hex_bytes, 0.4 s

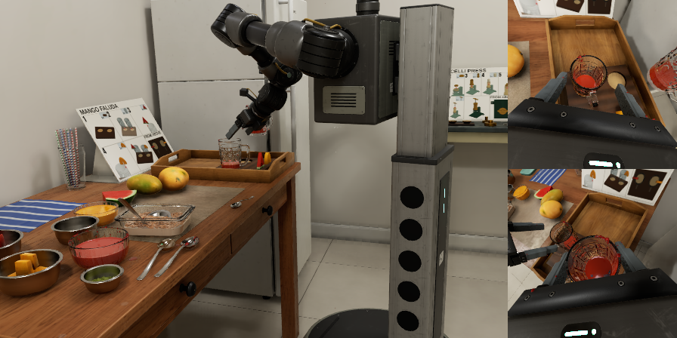R -10 202 1831, -72 64 -26, -34 0 94, 80. L -63 262 1666, -57 64 52, 67 0 74, 89. Base. Camera 1178, -1 23 97, 100 4 0

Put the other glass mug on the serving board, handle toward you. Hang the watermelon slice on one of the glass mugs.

8BF77BA76A6A7FD5EF5B970786260241C841AEDBFA800800800
